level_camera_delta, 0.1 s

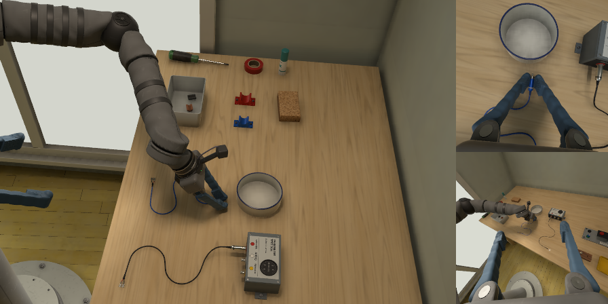R -308 680 541, 72 50 48, 53 5 -85, 124. L 23 1086 773, 50 86 1, 1 0 -100, 9. Camera 1103, 3 75 66, 100 -4 0

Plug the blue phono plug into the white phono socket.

R500500500 L500501500500500501495
